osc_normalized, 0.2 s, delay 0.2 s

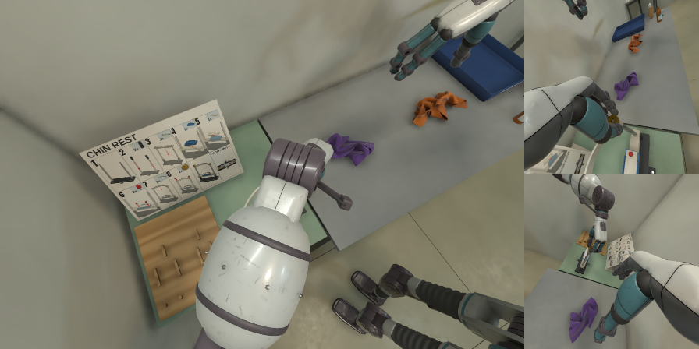R 515 -307 435, -1 0 -100, 59 81 0, 119, tips 21 -14 152, 30 130 154, 6 130 155. L 579 18 265, -1 6 -100, -23 97 6, 16, tips 29 -38 153, 34 -78 155, 8 -71 153. Base. Camera 501 276 837, 28 -29 -91, -75 -66 -2

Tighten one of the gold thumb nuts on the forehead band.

[0.000, 0.000, 0.000, 0.000, 0.000, 0.000, -1.00, 0.000, 0.000, 0.000, 0.000, 0.000, 0.000, 0.000, 0.000, 0.000, 0.000, 0.000, 0.000, 0.000, 0.000, 0.000, 0.57, -0.014, 0.032, 0.003, 0.000, -0.021, -0.001, 0.002, -0.039, 0.002, 0.000, 0.000, 0.000]
